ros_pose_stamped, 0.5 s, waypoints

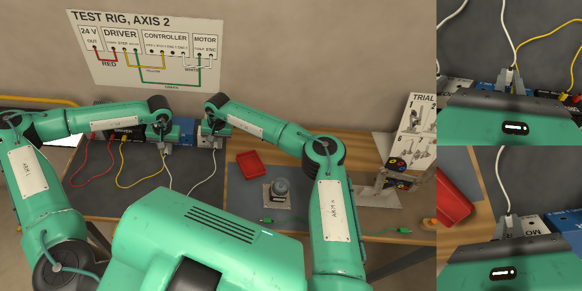R 644 111 46, 0 0 -100, -19 98 0, 15. L 550 275 71, 0 0 -100, -18 98 0, 15. Base. Camera 12 -21 863, 61 12 -79, 24 -97 4
right_pose: {position: {x: 0.6441, y: 0.1106, z: 0.0458}, orientation: {x: 0.096, y: -0.995, z: 0.002, w: 0.003}}
right_gripper: {position: 0.0149}
left_pose: {position: {x: 0.5499, y: 0.2753, z: 0.0710}, orientation: {x: -0.092, y: 0.996, z: 0.000, w: 0.000}}
left_gripper: {position: 0.0149}
base: {forward: 0.0000, left: 0.0000, turn_left: 0.000}

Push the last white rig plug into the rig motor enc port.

right_pose: {position: {x: 0.6435, y: 0.1102, z: 0.0465}, orientation: {x: 0.097, y: -0.995, z: -0.002, w: 0.002}}
right_gripper: {position: 0.0259}
left_pose: {position: {x: 0.5511, y: 0.2756, z: 0.0703}, orientation: {x: -0.092, y: 0.996, z: 0.005, w: -0.003}}
left_gripper: {position: 0.0000}
base: {forward: 0.0008, left: 0.0003, turn_left: 0.000}
